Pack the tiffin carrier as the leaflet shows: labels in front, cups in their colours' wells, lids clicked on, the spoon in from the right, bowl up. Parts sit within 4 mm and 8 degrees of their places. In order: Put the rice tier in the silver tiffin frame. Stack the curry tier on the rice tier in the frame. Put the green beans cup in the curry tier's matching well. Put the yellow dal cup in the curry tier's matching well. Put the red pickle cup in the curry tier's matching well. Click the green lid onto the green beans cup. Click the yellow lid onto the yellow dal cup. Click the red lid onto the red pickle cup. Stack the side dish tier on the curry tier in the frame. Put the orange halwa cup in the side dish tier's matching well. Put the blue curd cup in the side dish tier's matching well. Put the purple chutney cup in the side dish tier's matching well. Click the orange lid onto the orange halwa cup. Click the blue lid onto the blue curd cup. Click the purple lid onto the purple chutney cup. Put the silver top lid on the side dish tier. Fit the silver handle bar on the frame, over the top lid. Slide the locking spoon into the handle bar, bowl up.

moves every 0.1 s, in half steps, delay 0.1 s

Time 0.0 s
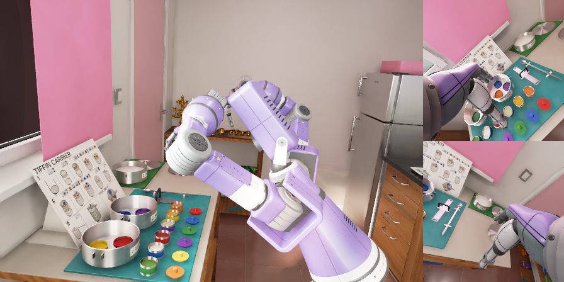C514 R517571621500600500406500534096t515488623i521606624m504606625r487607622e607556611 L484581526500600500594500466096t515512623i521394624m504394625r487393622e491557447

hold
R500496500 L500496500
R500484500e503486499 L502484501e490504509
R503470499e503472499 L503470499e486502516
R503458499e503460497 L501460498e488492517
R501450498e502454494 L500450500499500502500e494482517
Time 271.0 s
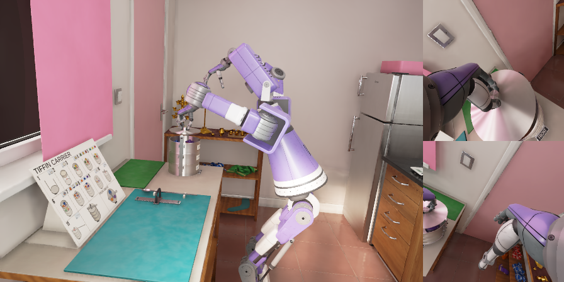C514 R509536742500600500405500531096t515488623i521606624m504606625r487607622e600517731 L472592684500600500590500456019t515471624i524438626m506437625r490457556e490536597

L502528501e498506499
L500528500
L500526500
L500524500
L500514500
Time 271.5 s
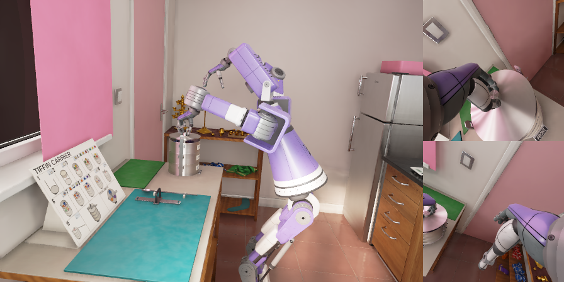C514 R509536742500600500405500531096t515488623i521606624m504606625r487607622e600517731 L472600684500600500590500456019t515471624i524438626m506437625r490457556e489539598

hold
L501500498
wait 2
L500502500
L498506499
L498510499
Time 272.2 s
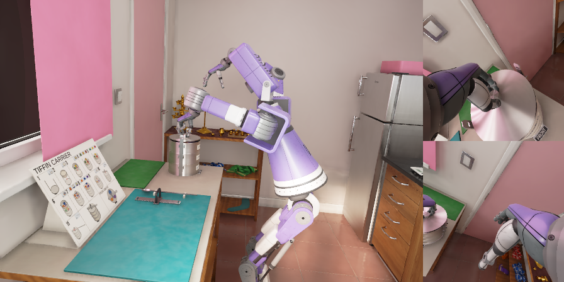C514 R509536742500600500405500531096t515488623i521606624m504606625r487607622e600517731 L472601684500600500590500456019t515471624i524438626m506437625r490457556e489541598

L500510500t504472489i497517493
L500510500
L500508500
L500508500
L500510500
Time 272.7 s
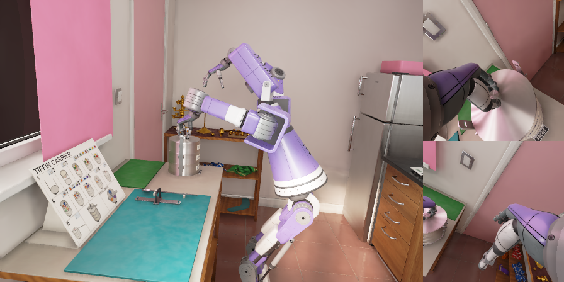C514 R509535742500600500405500531096t515488623i521606624m504606625r487607622e600517731 L472604684500600500590500456019t515472624i524439625m506437625r490457556e489542598

L500500500
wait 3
L500500500
hold
Li497516494m500512495
Lt502481494i498509498m500508497
Lt501495500i498492502m501497500r500505511
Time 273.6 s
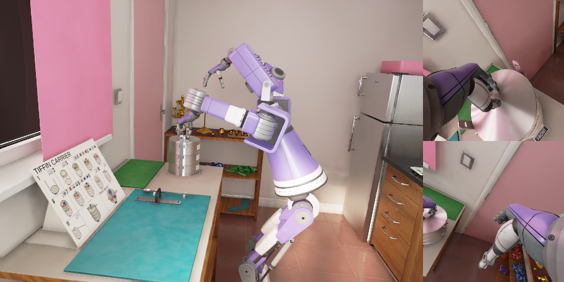C514 R509536742500600500405500531096t515488623i521606624m504606625r487607622e600517731 L472604684500600500590500456019t515472624i525439625m506437625r490457556e488542598

Lt500521503i500473503m500481503r499500541
Lt499532501i498462499m499468501r497462564
Lt500537497i498467497m498464499r497432551
Li497480496m498476498
Lt500512497m498485498r500469501
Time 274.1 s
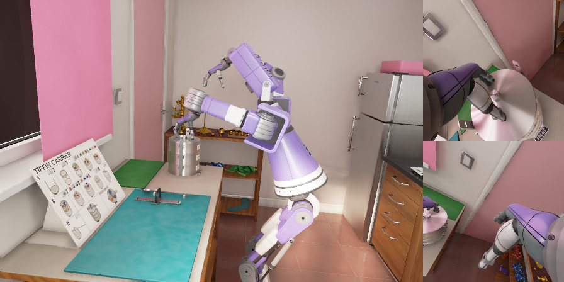C514 R509536742500600500405500531096t515488623i521606624m504606625r487607622e600517731 L472604684500600500590500456089t515505625i522400626m505402626r487412623e489542598

Lm499493499r500490498
Lm500498500
L500488500t500489502i500505501m500507501r500504500
L501466498t500483502i500510501m500513501r500511500
L497448480500496500500t500484501i500510500m500512500r500512500
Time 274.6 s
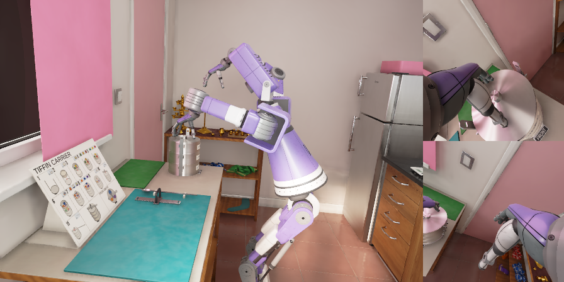C514 R509536742500600500405500531096t515488623i521606624m504606625r487607622e600517731 L472602684500600500590500456093t515507624i521400626m504397626r487397622e489542598

L487444447500490500500t500489500i500506499m500511500r500511500
L478450418500486500500t500490500i500507499m500511500r500512500e497466429
L474460400500486500500t500487500i500511500m500512500r500512500e498470415
L477476397500486500500t500488500i500511500m500512500r500512500e499484406
L476490392500486500500t500490500i500511500m500512500r500512500e501496401
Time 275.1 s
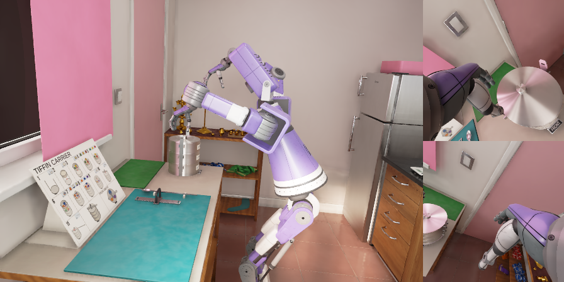C514 R509535742500600500405500531096t515488623i521606624m504606625r487607622e600517731 L467589665499600501594501466054t515485625i521416626m504416626r487417622e488534583

L478508393498490499500t500491500i500512500m500513500r500512500e503508406
L481524396498492499500t500492500i500512500m500511500r500510500e508514405
L484540401499494497500t500497500i500506500r500505500
L484548401498494499500m500502499r500503500
L486552406t501494498i500505499m500503499
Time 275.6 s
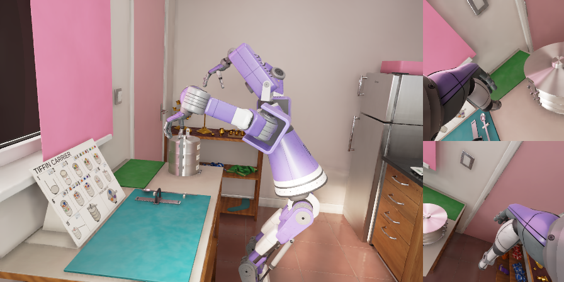C514 R509536742500600500405500531096t515488623i521606624m504606625r487607622e600517731 L462595636500600501597500474028t515474625i521431626m504433626r487432622e490537556

L486556406500496500500t500498500i500503500m500501500e525536416
L486556406501494498500t500496499i500503499m500502500
L486554406500494500500t499502500i501500500m500499500
L484554401498494499500t500501500
L483548403498494499500m500499500
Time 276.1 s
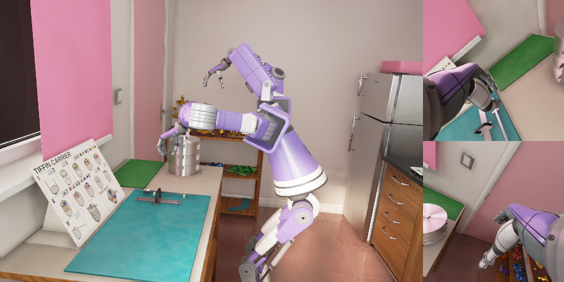C514 R509536742500600500405500531096t515488623i521606624m504606625r487607622e600517731 L458610610500600501598500479022t515472624i521434625m504434625r487433622e497548533

L483548403500492500500e553532434
L483548403500492500500i499500500e555528441
L484548407500492500500e554530449
L483552409500492500500e551532456
L486554425500492500500e538522469
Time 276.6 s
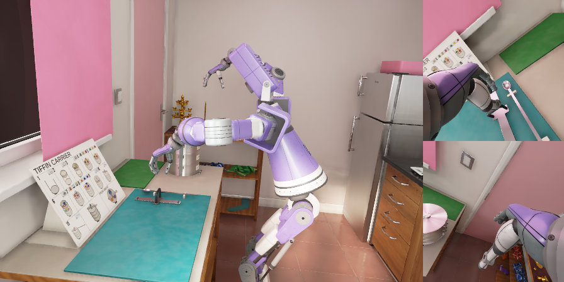C514 R509535742500600500405500531096t515488623i521606624m504606625r487607622e600517731 L453623584500600501599500486024t515473624i521434625m504433625r487433622e512558516

L492554457
L497540484
L499518497
L500506500
L500500500
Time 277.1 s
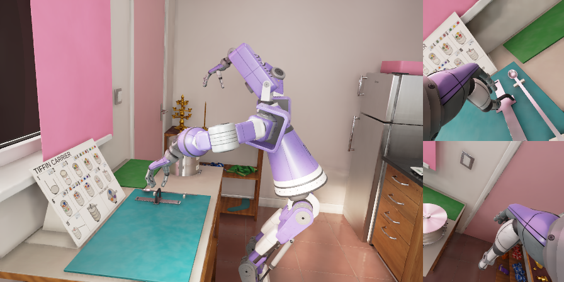C514 R509536742500600500405500531096t515488623i521606624m504606625r487607622e600517731 L452633576500600501599500488024t515473624i521434625m504433625r487433622e516562512

hold
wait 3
L502520501500498500500
L502540501497498501500
L500546500
L500538500
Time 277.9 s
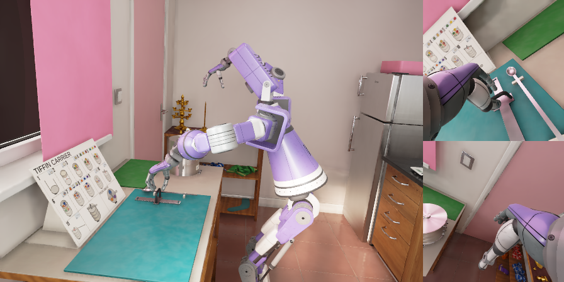C514 R509536742500600500405500531096t515488623i521606624m504606625r487607622e600517731 L452638576500600499599500489024t515473624i521434625m504433625r487433622e515563513

L500522500
L500508500
hold
hold
Lt500498500i500502500m500503500r500503500
Lt500496500i500504500m500505500r500505500
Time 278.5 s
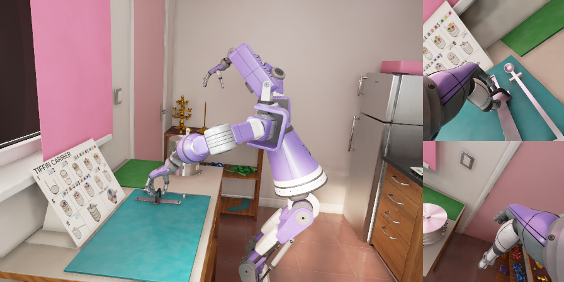C514 R509536742500600500405500531096t515488623i521606624m504606625r487607622e600517731 L452643576499600499599500489024t515472624i521434625m504433625r487433622e514564514

Lt500496500i500504500m500505500r500505500
Lt500496500i500504500m500505500r500505500
Lt500497500i500504500m500505500r500505500
Lt500497500i500504500m500505500r500505500
Lt500496500i500505500m500505500r500505500
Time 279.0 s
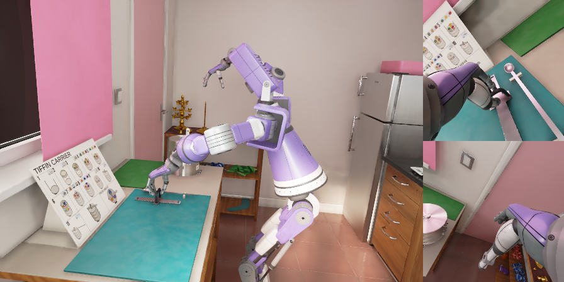C514 R509536742500600500405500531096t515488623i521606624m504606625r487607622e600517731 L452643576499600499599500489011t515467624i521440625m504442625r487441622e514564514

Li500505500m500505500r500505500
Lt500496500i500505500m500505500r500506500
Lt500496500i500505500m500504500r500501500
Lt500496500i500504500
Lt500499499i500501499r500502499
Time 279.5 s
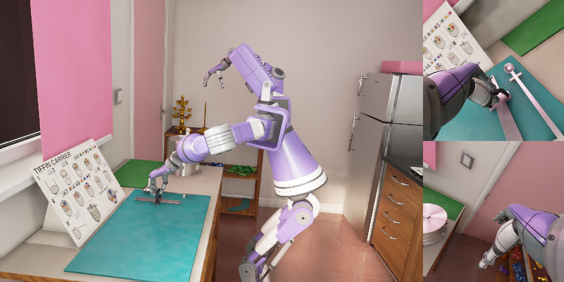C514 R509536742500600500405500531096t515488623i521606624m504606625r487607622e600517731 L452643576499600499599500489000t515462624i521447626m504449625r487447622e514564514

Lt500497498i500502498m500501499r500502499
Lt500497499i500501499m500500499
Lt500496499i500502499m500502499
L500496500i500503500m500501500
L500480500
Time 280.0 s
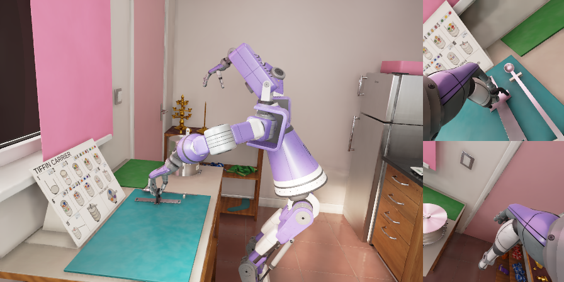C514 R509536742500600500405500531096t515488623i521606624m504606625r487607622e600517731 L452643576500600499599500489000t516460624i521448625m504450624r487448621e514564514

L501460504
L503446522500512500500
L504438542500524500500
L506430561500532500500t500495499i500504499m500501500e485474512
L508428575500536500500r501501500e476468519
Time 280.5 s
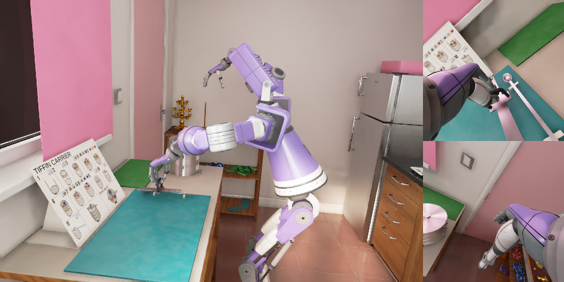C514 R509535741500600500405500531096t515488623i521606624m504606625r487607622e600517731 L453630582499600500597501477000t515461624i521448626m504451625r487448621e515562513

L508428579500536500500t501493498i499505498e472470524
L509426584501538498500e466464530
L510426582501538498500t501492497m500501499r500502499
L508428581500536500500i500506498
L506428579502536501500
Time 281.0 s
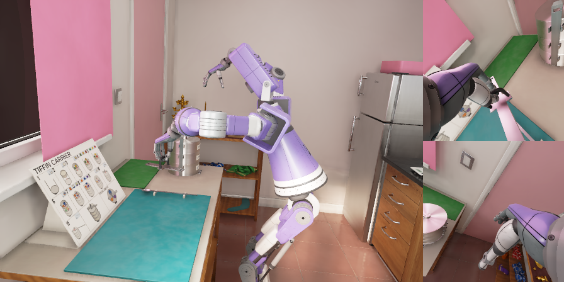C514 R509536742500600500405500531096t515488623i521606624m504606625r487607622e600517731 L455610604500600500584500445000t515460624i520448625m504452624r488448621e507553521

L508426581502538501500t501493498
L508428581500538500500e469460553
L510434582500536500500e473458554
L512438587502536501500
L516448588500536500500
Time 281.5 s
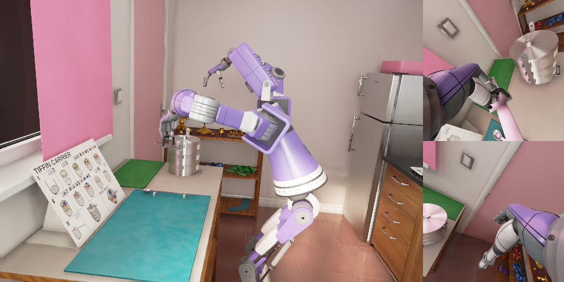C514 R509536742500600500405500531096t515488623i521606624m504606625r487607622e600517731 L457591626499600500560501420000t515460624i521449626m504452624r488448621e498542534

L521454592500536500500
L524466595501536498500e470486579
L524474602502536501500e472490586
L526480602502536501500e478492588
L530488602500536500500
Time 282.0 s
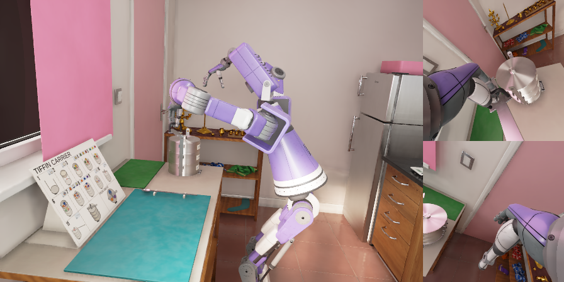C514 R509535742500600500405500531096t515488623i521606624m504606625r487607622e600517731 L463581653499600500529501404000t515460624i521449626m504452624r488448621e490537555

L531490604502534501500
L529498599502532501500
L528504595500534500500e496518596
L522510571500528500500e501514575
L514514545502520501500
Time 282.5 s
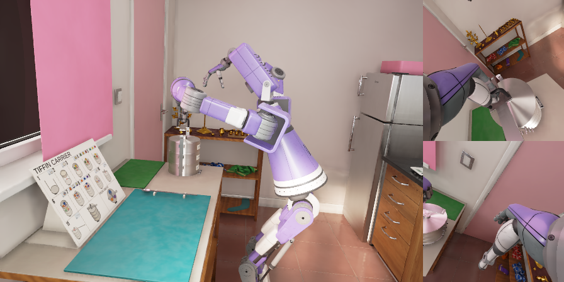C514 R509535742500600500405500531096t515488623i521606624m504606625r487607622e600517731 L471580680500600500497500400000t515460624i521449626m504452624r488448621e486540582

L506510519
hold
hold
hold
L500500500
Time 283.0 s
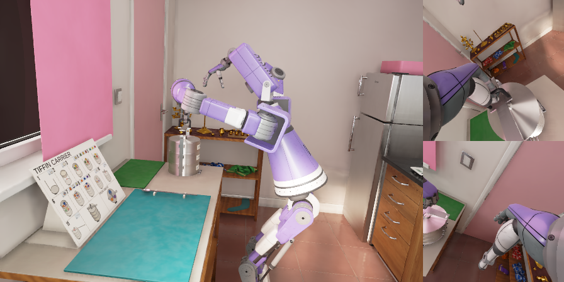C514 R509535741500600500405500531096t515488623i521606624m504606625r487607622e600517731 L472582683500600501491501400000t515460624i521449626m504452624r488448621e486542588

hold
hold
L502500501503504499500
L502502501503508499500t502492498
L502502501503508499500
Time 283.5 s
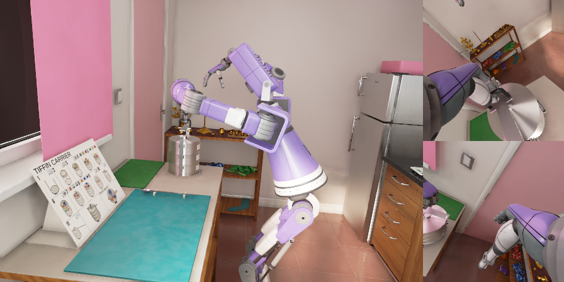C514 R509535742500600500405500531096t515488623i521606624m504606625r487607622e600517731 L473582684500600502489502401000t515460624i521449626m504452624r488448621e486542588

L503500503503506499500
L502500501503504499500
hold
hold
hold
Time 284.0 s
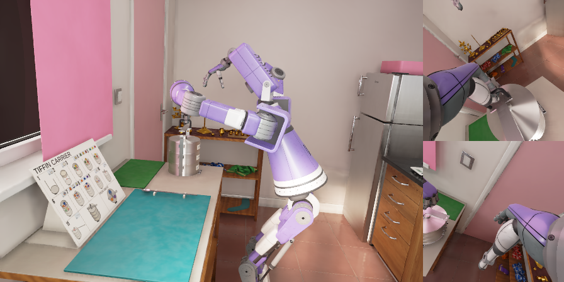C514 R509536742500600500405500531096t515488623i521606624m504606625r487607622e600517731 L473582684501600504485504401000t516460624i521448626m504452624r488448621e486544588

hold
hold
hold
L500508500502502501500
L502516501504502499500
L501518498504500499500
